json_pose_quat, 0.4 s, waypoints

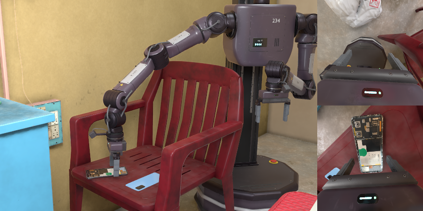R 289 -692 441, 1 -4 -100, -100 -9 0, 98. L 305 -38 624, 0 0 -100, 0 -100 0, 110. Camera 1723 -757 1056, -96 16 -24, 17 99 0
{"right": {"position": [0.289, -0.692, 0.441], "rotation": [0.014, 0.738, -0.674, 0.017], "gripper": 0.098}, "left": {"position": [0.305, -0.038, 0.624], "rotation": [0.001, -1.000, 0.001, 0.001], "gripper": 0.110}}

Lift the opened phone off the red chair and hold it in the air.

{"right": {"position": [0.290, -0.691, 0.428]}}
